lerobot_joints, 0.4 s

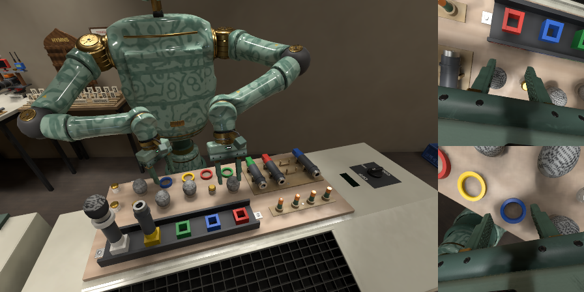R joints 64 33 -91 121 80 -96 73, 350 -72 38, 15 14 -98, 70 -71 0, 63. L joints 90 35 -107 109 82 -81 106, 478 135 87, 34 -1 -94, 0 -100 1, 49. Torso joints 410. Base. Camera 902 18 523, -80 17 -58, 23 97 -4
{"right_j1.pos": 63.9, "right_j2.pos": 33.2, "right_j3.pos": -90.6, "right_j4.pos": 120.7, "right_j5.pos": 80.2, "right_j6.pos": -95.8, "right_j7.pos": 73.1, "right_grip.pos": 57, "left_j1.pos": 89.5, "left_j2.pos": 34.6, "left_j3.pos": -107.3, "left_j4.pos": 109.0, "left_j5.pos": 82.4, "left_j6.pos": -81.3, "left_j7.pos": 106.5, "left_grip.pos": 45, "t1.pos": 410.3, "forward.pos": 0.0, "left.pos": 0.0, "turn_left.pos": 0.0}

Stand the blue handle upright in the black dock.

{"right_j1.pos": 63.5, "right_j2.pos": 33.3, "right_j3.pos": -90.6, "right_j4.pos": 120.5, "right_j5.pos": 79.6, "right_j6.pos": -95.4, "right_j7.pos": 72.8, "right_grip.pos": 57, "left_j1.pos": 91.2, "left_j2.pos": 47.7, "left_j3.pos": -107.0, "left_j4.pos": 104.5, "left_j5.pos": 103.9, "left_j6.pos": -82.9, "left_j7.pos": 83.3, "left_grip.pos": 45, "t1.pos": 410.2, "forward.pos": 0.0, "left.pos": 0.0, "turn_left.pos": 0.0}
